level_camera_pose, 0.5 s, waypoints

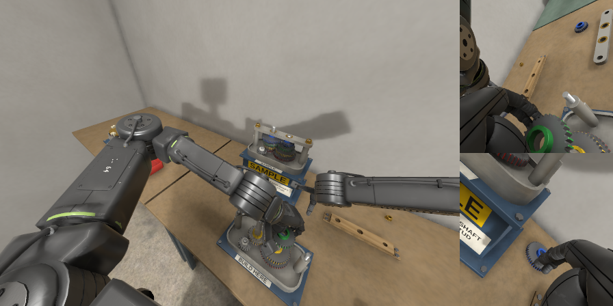R 284 460 308, 0 100 0, 61 0 79, 79, tips 13 -6 104, 20 85 105, 5 86 105, -8 34 55, -18 33 50. L 139 413 185, 0 100 0, -98 0 -22, 54, tips 12 -5 105, 20 -72 105, 5 -71 105, -8 -34 48, -18 -34 43. Base. Camera 575, 0 62 79, 100 0 0
R571615327500600500561500579079t500500500i500500500m500500500r500500500l500500500 L535603296500600500402500478054t500500500i500500500m500500500r500500500l500500500 B500500500

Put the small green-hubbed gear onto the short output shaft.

R571615327500600500562500578079 L535606297500600500402500479039t501474497i499514499m500513498
